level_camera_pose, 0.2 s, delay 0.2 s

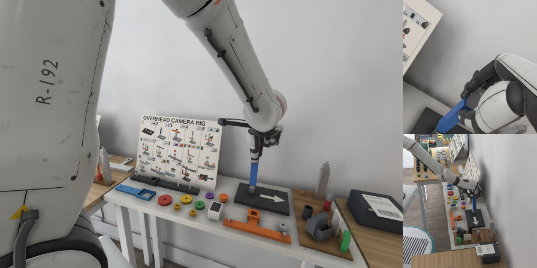R 208 289 624, 11 96 25, 35 -27 90, 21, tips 21 45 177, 34 86 178, 9 87 178, -14 60 80, -31 60 72. Camera 481, 0 31 95, 100 -1 0
R552572406511596525535473590021t500500500i500500500m500500500r500500500l500500500

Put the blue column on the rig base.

R552573406509597523536475590006t503532489i498485495m499486494l501500500
